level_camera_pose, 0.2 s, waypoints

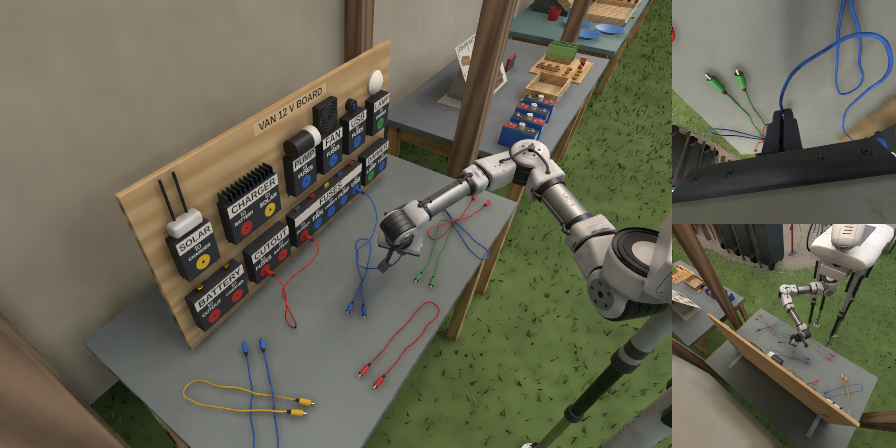R 177 860 807, 19 86 48, -94 1 35, 2. Base. Camera 946, -1 68 73, 100 1 0
R544715452519586548406501535002 B500500500

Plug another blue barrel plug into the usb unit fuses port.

R541726443520586546408501539000
